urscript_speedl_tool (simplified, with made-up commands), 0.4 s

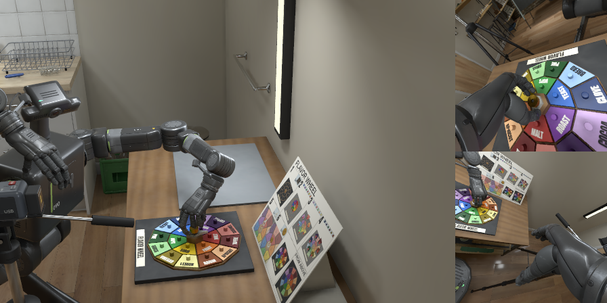R -460 604 1130, -1 100 1, 96 1 -27, 96, tips 15 -12 123, 21 106 124, 4 106 125, -13 107 122, -28 104 102. L -118 925 1384, 0 100 1, 74 -1 67, 40, tips 15 -19 124, 24 -74 126, 7 -74 125, -10 -40 66, -21 -39 60. Base. Camera 997, -1 43 90, 100 1 0

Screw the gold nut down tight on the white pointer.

right: speedl(in_tool([0.000, -0.001, 0.000, 0.00, 0.00, 0.00]), a=5)
right: rq_move(0)
right: set_thumb([0.000, 0.000, 0.000])
right: set_index([0.000, 0.000, 0.000])
right: set_middle([0.000, 0.000, 0.000])
right: set_ring([0.000, 0.000, 0.000])
right: set_little([0.000, 0.000, 0.000])
left: speedl(in_tool([-0.001, -0.001, -0.001, 0.00, 0.00, -1.80]), a=5)
left: rq_move(148)
left: set_thumb([0.000, 0.000, 0.000])
left: set_index([0.000, 0.000, 0.000])
left: set_middle([0.000, 0.000, 0.000])
left: set_ring([0.000, 0.000, 0.000])
left: set_little([0.000, 0.000, 0.000])
set_base([0.000, 0.000, 0.000])
